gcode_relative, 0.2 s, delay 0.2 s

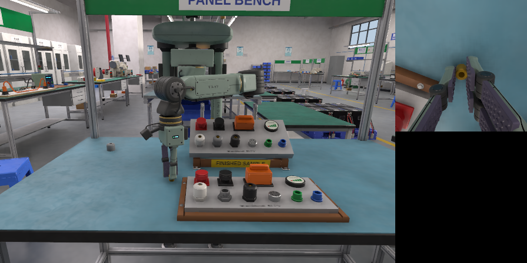R 748 -54 29, 0 0 -100, -92 -40 0, 13. Base. Camera 1429 16 336, -97 1 -26, 1 100 1

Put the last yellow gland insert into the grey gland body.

G91 G1 X9.3 Y9.8 Z29.9 A0.0 B0.0 C0.0 S0.2
